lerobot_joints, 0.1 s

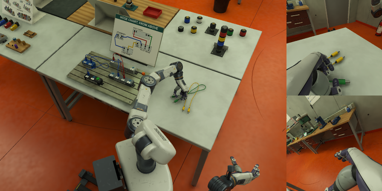R joints 22 9 -21 140 0 -89 95, 520 -82 235, 58 72 -38, 76 -65 -6, 96, tips 15 -12 123, 21 106 124, 4 106 125, -13 107 122, -28 104 102. L joints 72 63 -91 37 -40 97 104, 464 525 26, -43 -29 -86, -56 83 0, 12, tips 17 -28 106, 17 -66 108, 6 -43 75, -10 -40 66, -22 -39 60. Torso joints 629. Base. Camera -63 -399 1400, 18 60 -78, 94 -33 -4
{"right_j1.pos": 21.7, "right_j2.pos": 9.2, "right_j3.pos": -21.0, "right_j4.pos": 140.2, "right_j5.pos": 0.1, "right_j6.pos": -88.5, "right_j7.pos": 95.3, "right_grip.pos": 100, "right_thumb_x.pos": 14.9, "right_thumb_y.pos": -12.0, "right_thumb_z.pos": 123.1, "right_index_x.pos": 21.1, "right_index_y.pos": 105.7, "right_index_z.pos": 124.2, "right_middle_x.pos": 3.9, "right_middle_y.pos": 106.3, "right_middle_z.pos": 125.3, "right_ring_x.pos": -12.5, "right_ring_y.pos": 106.7, "right_ring_z.pos": 121.6, "right_little_x.pos": -28.2, "right_little_y.pos": 104.4, "right_little_z.pos": 102.2, "left_j1.pos": 71.9, "left_j2.pos": 62.8, "left_j3.pos": -91.1, "left_j4.pos": 37.0, "left_j5.pos": -40.2, "left_j6.pos": 97.0, "left_j7.pos": 103.9, "left_grip.pos": 12, "left_thumb_x.pos": 17.5, "left_thumb_y.pos": -27.9, "left_thumb_z.pos": 106.0, "left_index_x.pos": 17.3, "left_index_y.pos": -66.2, "left_index_z.pos": 107.9, "left_middle_x.pos": 6.1, "left_middle_y.pos": -43.5, "left_middle_z.pos": 74.5, "left_ring_x.pos": -9.7, "left_ring_y.pos": -39.9, "left_ring_z.pos": 65.9, "left_little_x.pos": -21.5, "left_little_y.pos": -39.4, "left_little_z.pos": 59.9, "t1.pos": 628.9, "forward.pos": 0.0, "left.pos": 0.0, "turn_left.pos": 0.0}

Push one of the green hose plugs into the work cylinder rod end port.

{"right_j1.pos": 21.9, "right_j2.pos": 9.1, "right_j3.pos": -21.0, "right_j4.pos": 140.2, "right_j5.pos": 0.2, "right_j6.pos": -88.7, "right_j7.pos": 95.2, "right_grip.pos": 100, "right_thumb_x.pos": 14.9, "right_thumb_y.pos": -12.0, "right_thumb_z.pos": 123.1, "right_index_x.pos": 21.1, "right_index_y.pos": 105.6, "right_index_z.pos": 124.2, "right_middle_x.pos": 3.9, "right_middle_y.pos": 106.3, "right_middle_z.pos": 125.3, "right_ring_x.pos": -12.6, "right_ring_y.pos": 106.7, "right_ring_z.pos": 121.6, "right_little_x.pos": -28.2, "right_little_y.pos": 104.3, "right_little_z.pos": 102.2, "left_j1.pos": 71.3, "left_j2.pos": 63.3, "left_j3.pos": -93.9, "left_j4.pos": 37.9, "left_j5.pos": -37.9, "left_j6.pos": 95.4, "left_j7.pos": 102.5, "left_grip.pos": 13, "left_thumb_x.pos": 17.6, "left_thumb_y.pos": -27.0, "left_thumb_z.pos": 106.0, "left_index_x.pos": 17.0, "left_index_y.pos": -66.9, "left_index_z.pos": 107.2, "left_middle_x.pos": 5.8, "left_middle_y.pos": -43.5, "left_middle_z.pos": 74.9, "left_ring_x.pos": -9.7, "left_ring_y.pos": -39.8, "left_ring_z.pos": 65.9, "left_little_x.pos": -21.4, "left_little_y.pos": -39.4, "left_little_z.pos": 60.0, "t1.pos": 628.1, "forward.pos": 0.0, "left.pos": 0.0, "turn_left.pos": 0.0}
